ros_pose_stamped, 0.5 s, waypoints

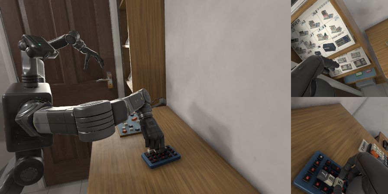R 448 -422 32, 0 0 -100, -8 -100 0, 6, tips 18 32 107, 18 60 109, 7 45 63, -10 43 56, -22 42 51. L 406 273 310, 0 0 -100, -100 0 0, 96, tips 15 12 123, 21 -106 124, 4 -106 125, -13 -107 122, -28 -104 102. Base. Camera 118 -959 451, 46 84 -29, 87 -49 -5
right_pose: {position: {x: 0.4476, y: -0.4219, z: 0.0317}, orientation: {x: 0.999, y: -0.041, z: 0.001, w: 0.000}}
right_gripper: {position: 0.0058}
right_thumb: {thumb_x: 0.0178, thumb_y: 0.0318, thumb_z: 0.1071}
right_index: {index_x: 0.0180, index_y: 0.0600, index_z: 0.1086}
right_middle: {middle_x: 0.0066, middle_y: 0.0452, middle_z: 0.0629}
right_ring: {ring_x: -0.0103, ring_y: 0.0428, ring_z: 0.0559}
right_little: {little_x: -0.0218, little_y: 0.0416, little_z: 0.0513}
left_pose: {position: {x: 0.4065, y: 0.2732, z: 0.3099}, orientation: {x: 0.708, y: -0.707, z: 0.000, w: 0.001}}
left_gripper: {position: 0.0960}
left_thumb: {thumb_x: 0.0150, thumb_y: 0.0120, thumb_z: 0.1231}
left_index: {index_x: 0.0211, index_y: -0.1056, index_z: 0.1242}
left_middle: {middle_x: 0.0040, middle_y: -0.1062, middle_z: 0.1253}
left_ring: {ring_x: -0.0126, ring_y: -0.1069, ring_z: 0.1215}
left_little: {little_x: -0.0282, little_y: -0.1044, little_z: 0.1022}
base: {forward: 0.0000, left: 0.0000, turn_left: 0.000}

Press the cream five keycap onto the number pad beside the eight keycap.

right_pose: {position: {x: 0.4477, y: -0.4222, z: 0.0209}, orientation: {x: 0.999, y: -0.041, z: 0.001, w: 0.000}}
right_gripper: {position: 0.0000}
right_thumb: {thumb_x: 0.0186, thumb_y: 0.0430, thumb_z: 0.1015}
right_index: {index_x: 0.0204, index_y: 0.0494, index_z: 0.1031}
right_middle: {middle_x: 0.0066, middle_y: 0.0444, middle_z: 0.0625}
right_ring: {ring_x: -0.0105, ring_y: 0.0432, ring_z: 0.0556}
right_little: {little_x: -0.0213, little_y: 0.0412, little_z: 0.0517}
left_pose: {position: {x: 0.4065, y: 0.2732, z: 0.3099}, orientation: {x: 0.708, y: -0.707, z: 0.001, w: 0.001}}
base: {forward: -0.0002, left: -0.0001, turn_left: 0.000}
